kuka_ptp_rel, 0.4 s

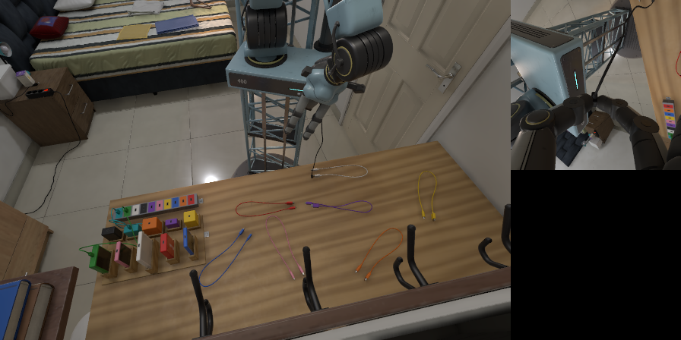R joints -21 14 21 131 -1 75 39, 271 193 541, -51 -38 -77, 84 -4 -54, 2, tips 0 -15 175, 30 125 157, 0 10 177, -30 126 155. Torso joints 727. Camera 904 253 1016, -54 -21 -81, -31 95 -4

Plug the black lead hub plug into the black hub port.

PTP_REL {A1 15.41, A2 2.75, A3 -7.39, A4 3.37, A5 2.12, A6 -6.33, A7 -14.69}
GRIP(0.0)
